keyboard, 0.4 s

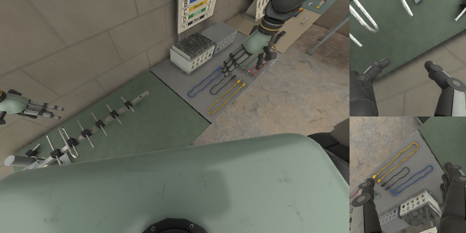R 287 355 401, 0 100 0, -99 0 -14, 126, tips 0 -75 145, 23 74 147, 0 74 147, -23 74 147. L -638 501 246, 5 100 1, -100 5 -6, 65, tips 0 42 145, 23 -102 129, 0 -41 147, -23 -100 131. Base. Camera 702, 0 90 44, 100 0 0

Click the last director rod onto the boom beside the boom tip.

L> a75 f1 s55 e9
